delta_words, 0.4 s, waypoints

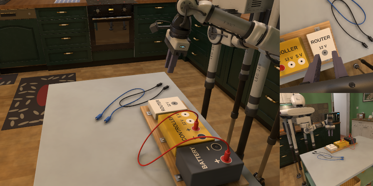R 106 341 795, -18 98 10, -17 -13 98, 25. Base. Camera 544, 0 49 87, 100 0 0

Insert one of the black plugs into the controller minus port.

R left 57 down 62 away 117 tipaway 2 ccw 6 tipright 18 B500500500
